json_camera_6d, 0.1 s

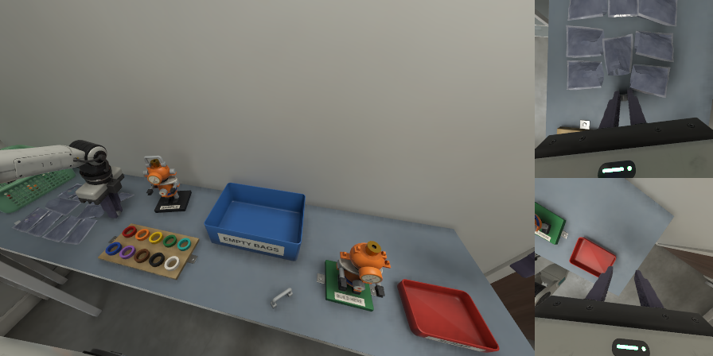R 519 170 344, 0 76 64, 98 -11 14, 51. L -555 123 651, -25 74 63, 0 -65 76, 17. Base. Head 13 40. Camera 529, 0 -77 -64
{"right": {"position": [0.519, 0.170, 0.344], "rotation": [-0.177, -0.635, 0.752, 0.984, -0.111, 0.137], "gripper": 0.051}, "left": {"position": [-0.555, 0.123, 0.651], "rotation": [-0.969, -0.186, -0.160, -0.002, -0.646, 0.763], "gripper": 0.017}, "base": [0.000, 0.000, 0.000], "head": [0.230, 0.699]}

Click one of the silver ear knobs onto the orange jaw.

{"right": {"position": [0.519, 0.170, 0.344], "rotation": [-0.177, -0.635, 0.752, 0.984, -0.111, 0.137], "gripper": 0.051}, "left": {"position": [-0.554, 0.119, 0.646], "rotation": [-0.969, -0.189, -0.157, 0.002, -0.646, 0.763], "gripper": 0.007}, "base": [0.000, 0.000, 0.000], "head": [0.230, 0.699]}
